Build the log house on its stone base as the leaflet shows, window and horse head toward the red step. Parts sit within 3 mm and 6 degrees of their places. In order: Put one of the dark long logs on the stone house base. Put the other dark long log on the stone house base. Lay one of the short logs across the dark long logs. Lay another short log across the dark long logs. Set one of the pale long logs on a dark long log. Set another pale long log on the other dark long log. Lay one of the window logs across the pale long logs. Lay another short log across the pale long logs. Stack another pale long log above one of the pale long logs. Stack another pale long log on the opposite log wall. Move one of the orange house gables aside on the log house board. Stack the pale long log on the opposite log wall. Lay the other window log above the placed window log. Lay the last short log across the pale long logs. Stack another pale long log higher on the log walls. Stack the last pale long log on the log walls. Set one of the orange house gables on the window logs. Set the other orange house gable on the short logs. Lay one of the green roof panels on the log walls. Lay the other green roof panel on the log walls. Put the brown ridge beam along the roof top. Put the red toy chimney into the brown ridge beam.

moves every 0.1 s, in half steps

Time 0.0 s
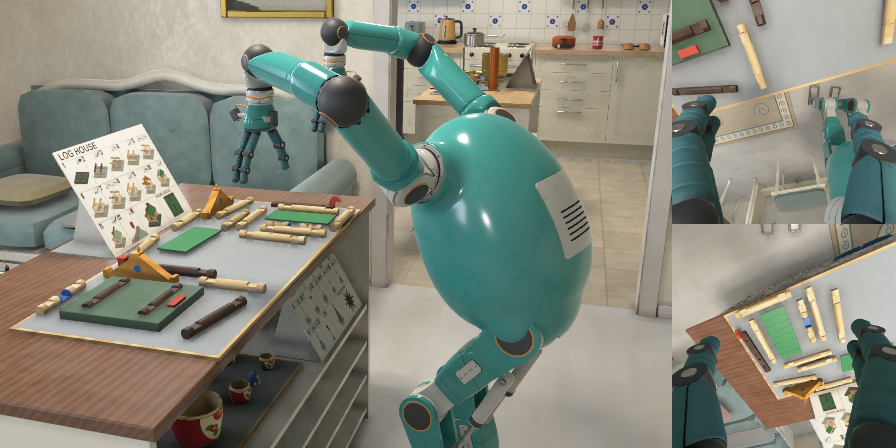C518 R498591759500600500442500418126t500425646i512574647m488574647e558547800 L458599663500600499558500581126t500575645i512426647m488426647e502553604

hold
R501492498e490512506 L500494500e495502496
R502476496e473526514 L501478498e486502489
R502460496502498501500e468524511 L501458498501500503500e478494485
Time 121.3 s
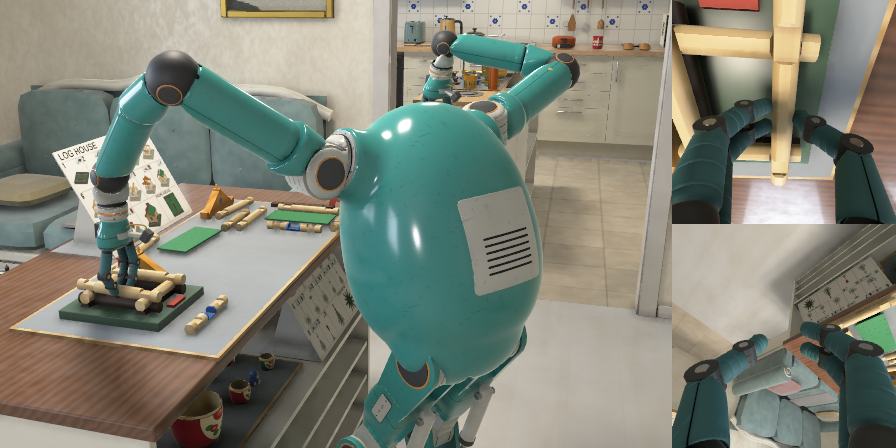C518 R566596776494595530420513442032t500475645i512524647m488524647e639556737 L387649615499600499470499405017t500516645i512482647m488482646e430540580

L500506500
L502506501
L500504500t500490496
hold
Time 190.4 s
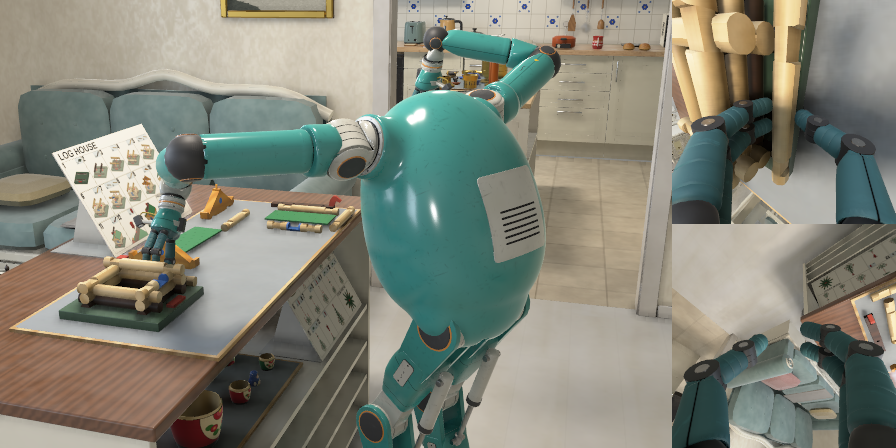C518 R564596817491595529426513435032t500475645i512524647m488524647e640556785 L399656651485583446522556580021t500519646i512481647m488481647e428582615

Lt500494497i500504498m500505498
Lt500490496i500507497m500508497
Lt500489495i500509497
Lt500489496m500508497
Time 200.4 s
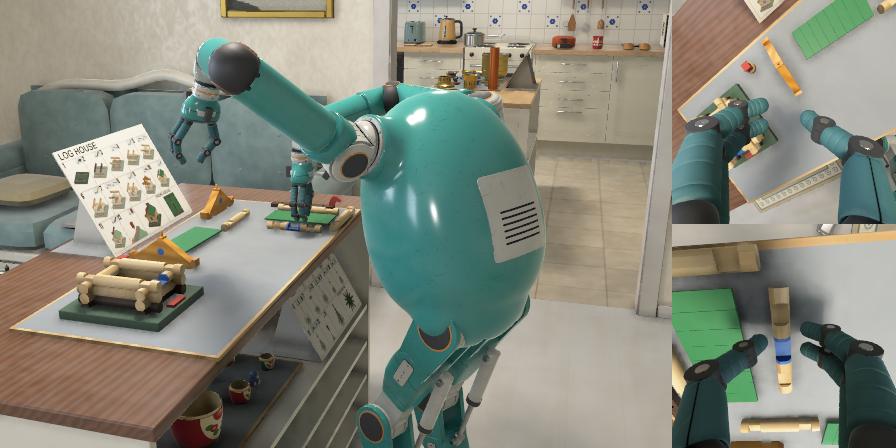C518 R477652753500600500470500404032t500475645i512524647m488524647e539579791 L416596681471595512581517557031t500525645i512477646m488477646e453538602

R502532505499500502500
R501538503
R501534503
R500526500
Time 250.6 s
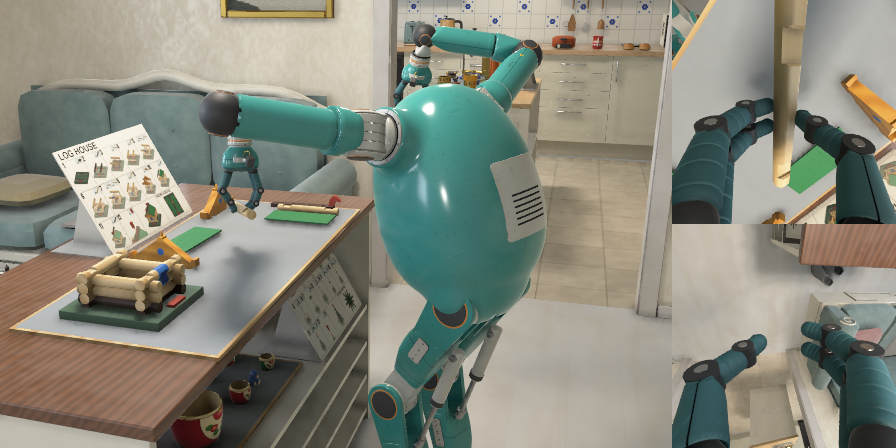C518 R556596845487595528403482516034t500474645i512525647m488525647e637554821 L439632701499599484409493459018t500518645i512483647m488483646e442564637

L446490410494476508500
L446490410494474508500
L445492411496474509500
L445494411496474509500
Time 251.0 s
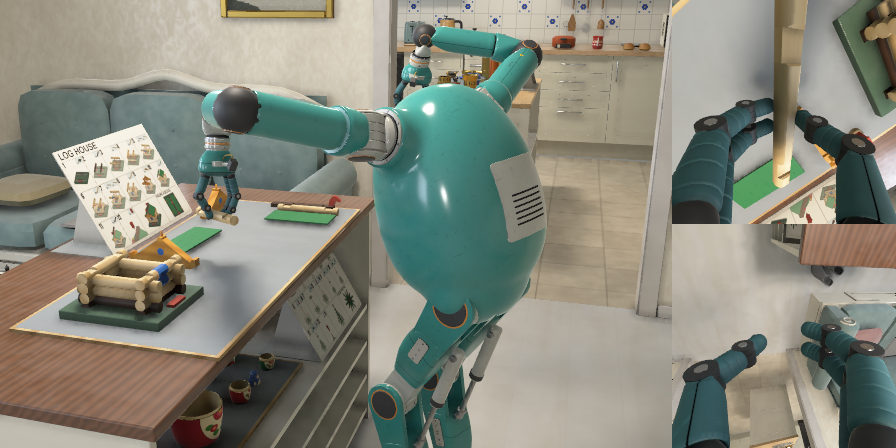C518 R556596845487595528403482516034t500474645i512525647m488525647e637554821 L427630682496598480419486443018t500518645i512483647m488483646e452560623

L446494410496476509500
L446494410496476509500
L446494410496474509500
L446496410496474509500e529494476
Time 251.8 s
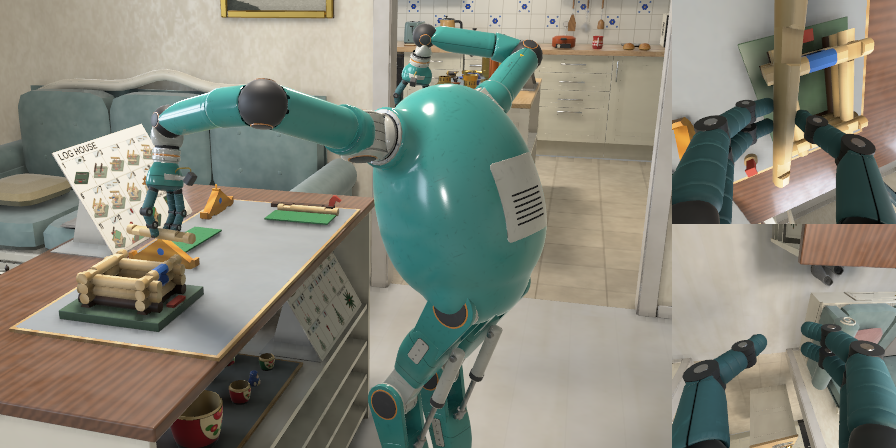C518 R556595845487595528403482516034t500474645i512525647m488525647e637554821 L403628642492596473449473419018t500518645i512483647m488483646e465555612

L446502410497476510500
L445502411497476512500
L453506422497478512500
L461508434497482510500
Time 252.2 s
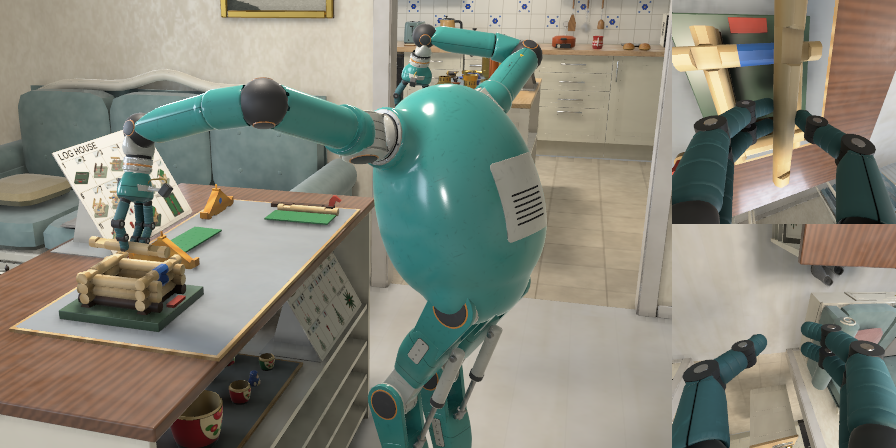C518 R556596845487595528403482516034t500474645i512525647m488525647e637554821 L392629622490595470466468412018t500518645i512483647m488483646e465555613

L473512456497488505500
L483514472498492504500
L491510487
hold
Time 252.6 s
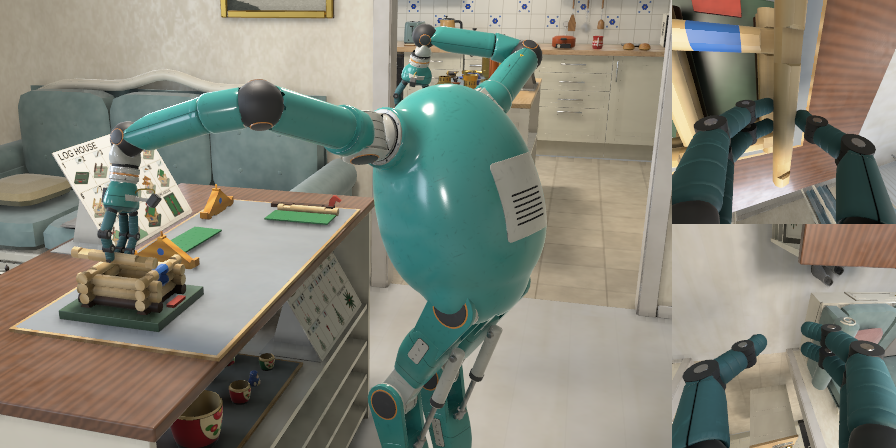C518 R556596845487595528403482516034t500474645i512525647m488525647e637554821 L388632615489594468473466410018t500518645i512483647m488483646e463556614

hold
L500498500
L500500500
L502510501496500498500
L505522503495500497500
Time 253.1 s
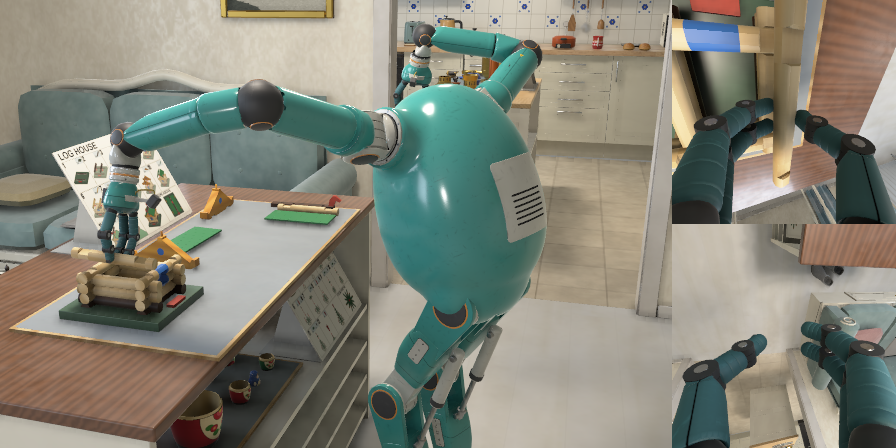C518 R556595845487595528403482516034t500474645i512525647m488525647e637554821 L388632615489594467473465410018t500518645i512483647m488483646e463556614

L505526503495498496500
L504524502
L502518501498500499500
L500514500
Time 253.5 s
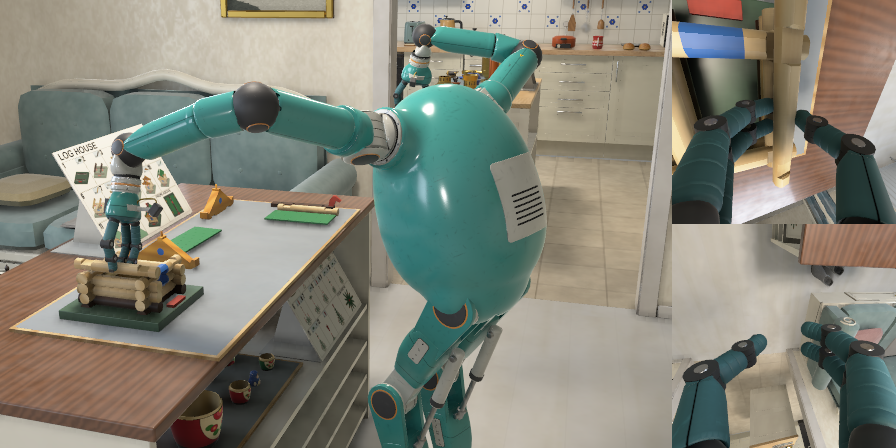C518 R556596845487595528403482516034t500474645i512525647m488525647e637554821 L389637615491593465473464411018t500518645i512483647m488483646e461557615

L500510500
L500506500
hold
L500502500
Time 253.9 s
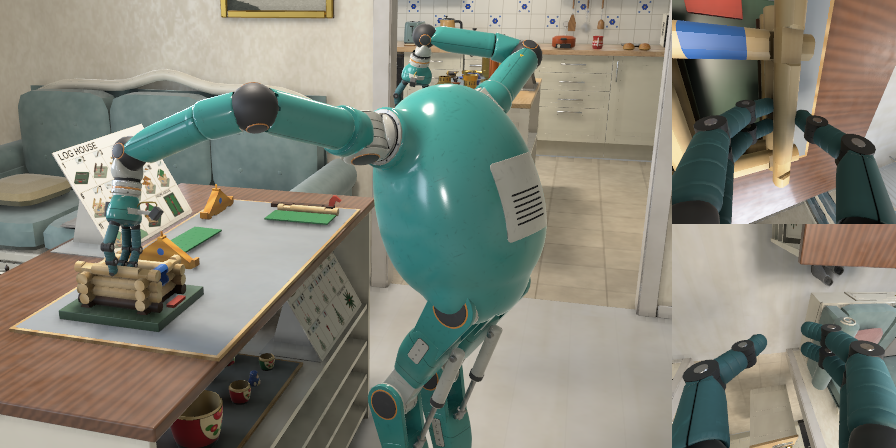C518 R556596845487595528403482516034t500474645i512525647m488525647e637554821 L389639615491593465473463411018t500518645i512483647m488483646e460558616

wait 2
Lt500492497i500507498m500506498
Lt500497499i500502499m500502499
Lt500501500i500499500m500499500
Lt500502500i500498500m500498500
Lt500503500i500497500m500497500
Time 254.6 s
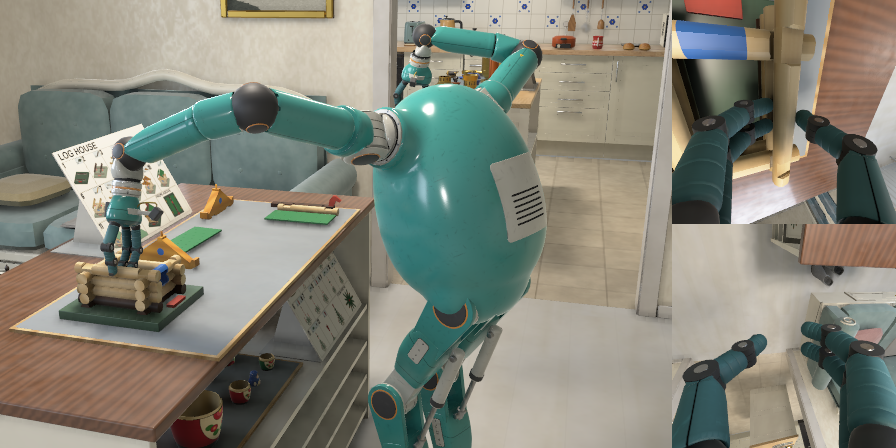C518 R556596845487595528403482516034t500474645i512525647m488525647e637554821 L389639615491593465473463411022t500520645i512481647m488481646e460558616

Lt500504500i500496500m500496500
Lt500506500i500494500m500494500
hold
hold
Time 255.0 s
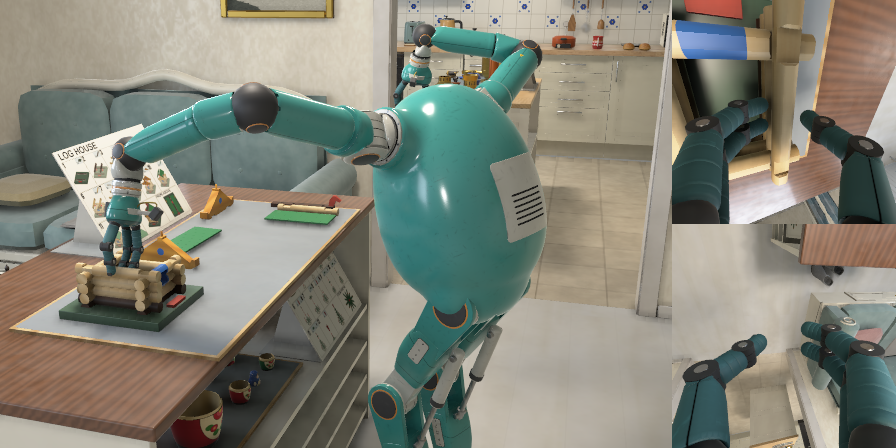C518 R556596845487595528403482516034t500474645i512525647m488525647e637554821 L389639615491593465473463411033t500526646i512476647m488476646e460558616

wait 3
Lt500498499i500503499m500502499
Lt500494498i500505498m500504499
L501496503t500498500i500502500m500501500
L502486505t500496500i500503500m500502500
L504472511t500502501i500498501m500499501
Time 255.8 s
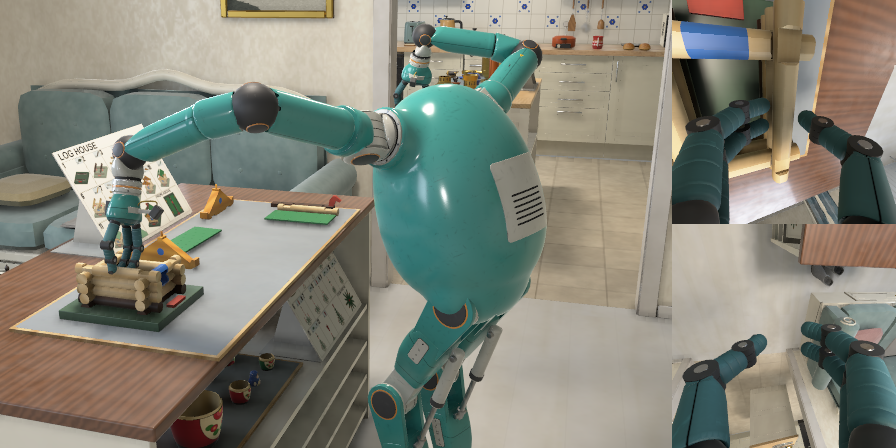C518 R556596845487595528403482516034t500474645i512525647m488525647e637554821 L389638616491593465473464411028t500523645i512478646m488477646e461557615

L506456516501502498500
L514452531500510496500
L526462552500522491500e511498490
L534476568502532487500
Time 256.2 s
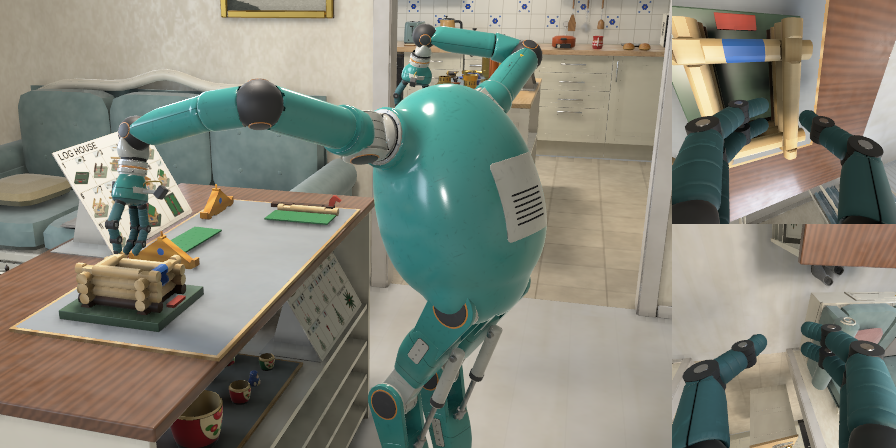C518 R556595845487595528403482516034t500474645i512525647m488525647e637554821 L392629623491593465464465414030t500524645i512477647m488476647e463556614

L536488573502536487500
L538494574500536487500
L538496574501534485500
L536500573502536486500
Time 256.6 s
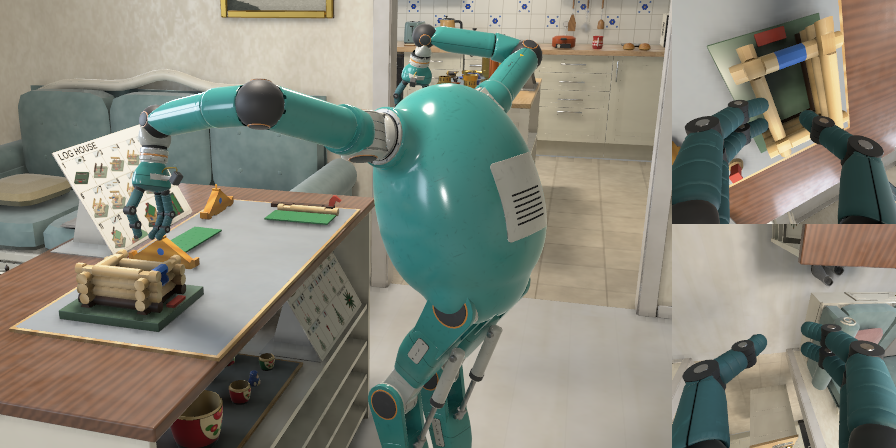C518 R556596845487595528403482516034t500474645i512525647m488525647e637554821 L400627639492595468439470426030t500524645i512477647m488476647e463556614

L536502573502536487500
L538502574502536487500
L538502574502536487500
L538504574502536487500
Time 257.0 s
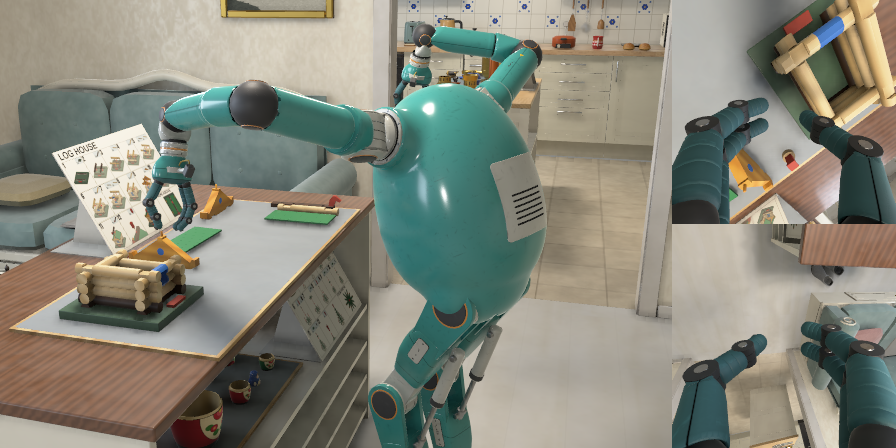C518 R556596845487595528403482516034t500474645i512525647m488525647e637554821 L408627655492596472419477446030t500524645i512477647m488476647e460557616

L538506574502536487500
L538506574503534488500
L538506574503536488500
L536506573501536489500
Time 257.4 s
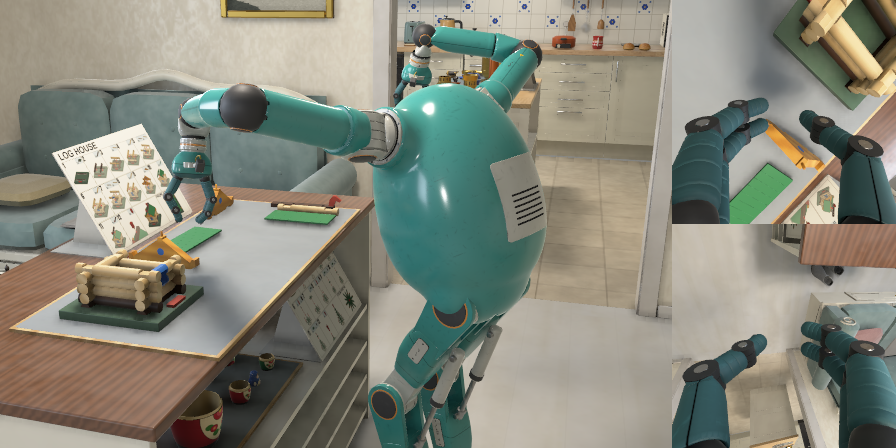C518 R556596845487595528403482516034t500474645i512525647m488525647e637554821 L416628672494597475406486469030t500524645i512477647m488476647e454559621

L536506573503536490500
L538508574503536490500
L538508574503536490500
L537508576503538490500e468508549
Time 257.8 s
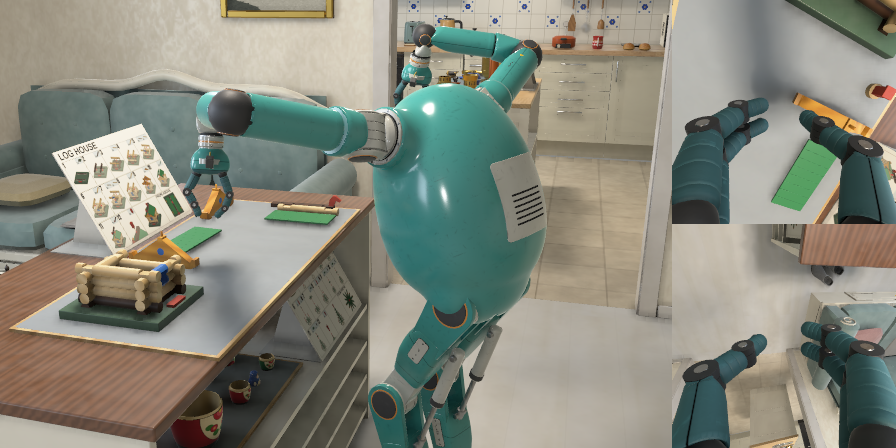C518 R556595845487595528403482516034t500474645i512525647m488525647e637554821 L424630688494597478400493496030t500524645i512477647m488476647e447562629

L536508573503536490500e469508551
L529506559503528493500
L515504525502514496500
hold
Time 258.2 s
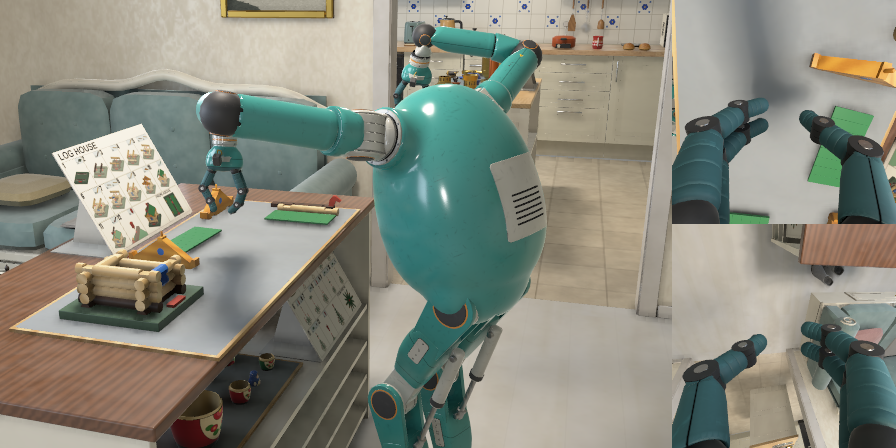C518 R556596845487595528403482516034t500474645i512525647m488525647e637554821 L430631700495598480401498516030t500524645i512477647m488476647e442564637

hold
L500500500
L502502505500502500500
L516504532502514496500
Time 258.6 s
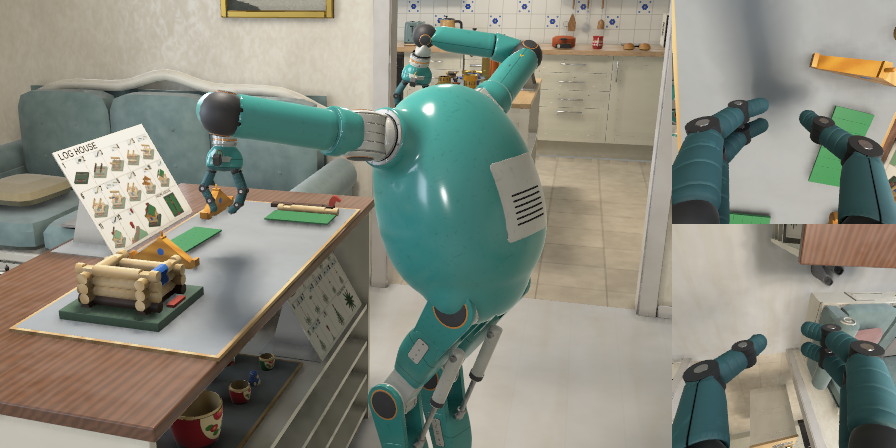C518 R556596845487595528403482516034t500474645i512525647m488525647e637554821 L430631700495598481401498517030t500524645i512477647m488476647e442564638

L529508559501528494500
L536510573502536492500
L537510576503538493500
L537510576503538493500
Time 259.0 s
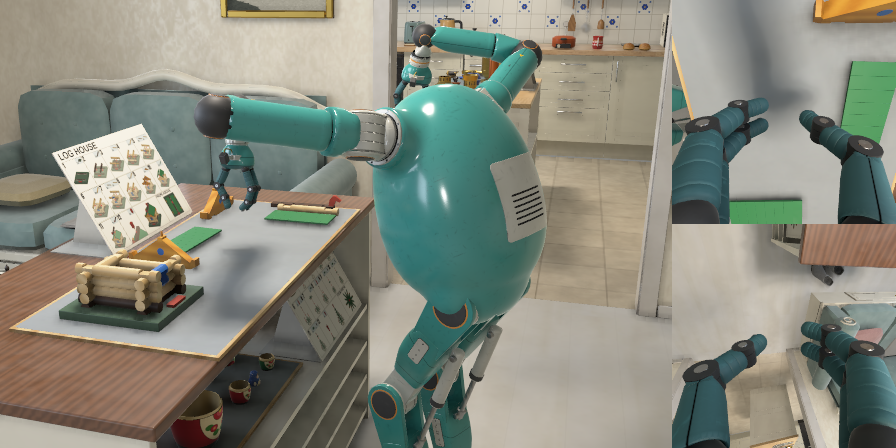C518 R556596845488595528403482517034t500474645i512525647m488525647e637554821 L437633714496598483408503540030t500524645i512477647m488476647e436568650

L538510574503538493500e482512569
L538510574503538493500
L538512574503536495500
L538514574503536495500
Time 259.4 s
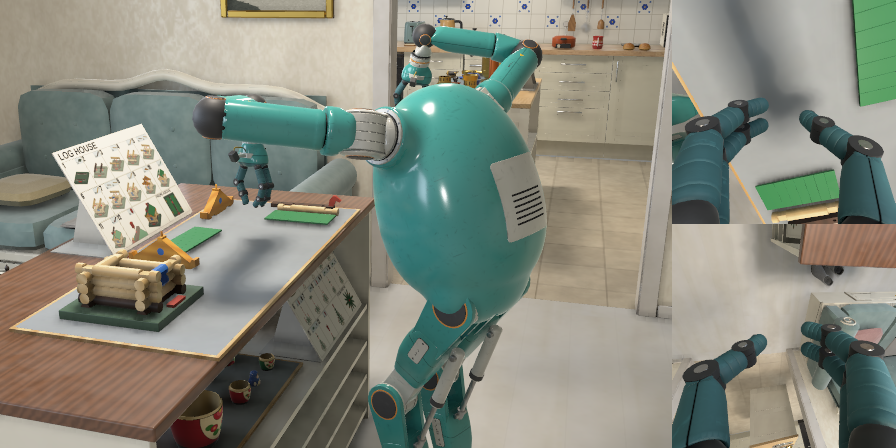C518 R556596845487595528403482516034t500474645i512525647m488525647e637554821 L445636730497599486424506564030t500524645i512477647m488476647e433571666

L536512573505538494500
L536512573505538494500
L539512572504536495500
L538512574504536495500
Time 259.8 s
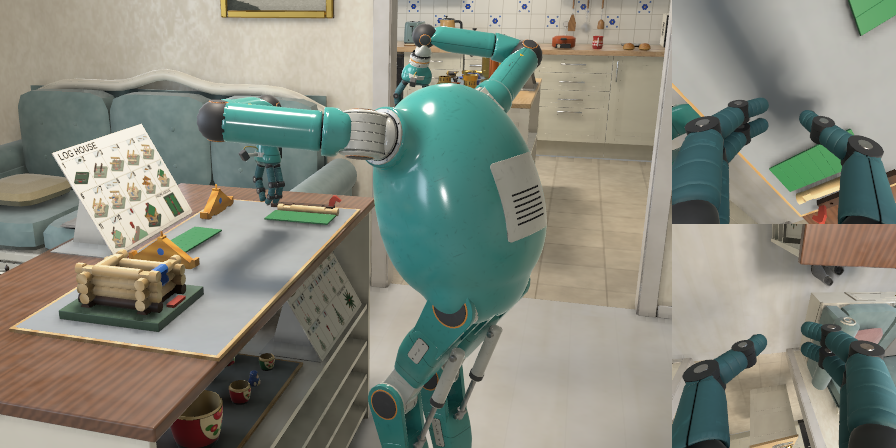C518 R556596845487595528403482516034t500474645i512525647m488525647e637554821 L453639746498599490445507583030t500524645i512477647m488476647e433575681

L537514576504538495500e512510572
L538514574504538495500
L539514572504538497500
L536514573504536497500
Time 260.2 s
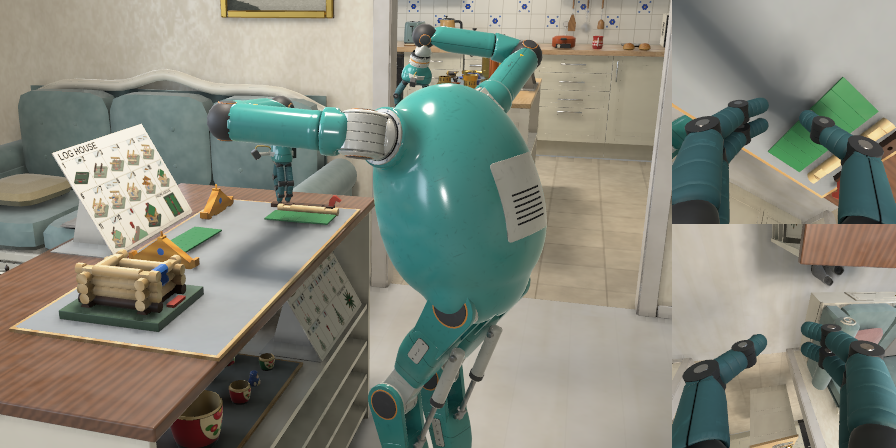C518 R556596845487595528403482516034t500474645i512525647m488525647e637554821 L461642763498600492471507595030t500524645i512477647m488476647e436578697

L537516576505538498500
L538516574506538496500
L537518571506538496500
L538520574505538498500
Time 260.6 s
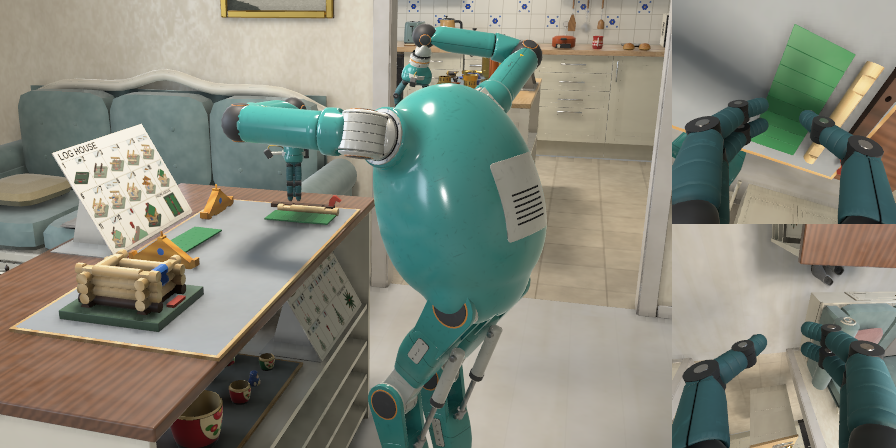C518 R556595845487595528403482516034t500474645i512525647m488525647e637554821 L469645779499600496499504600031t500524645i512477647m488476647e442582712

L538520574504536500500
L533520565504532500500
L526520552505526498500
L519518538505520498500
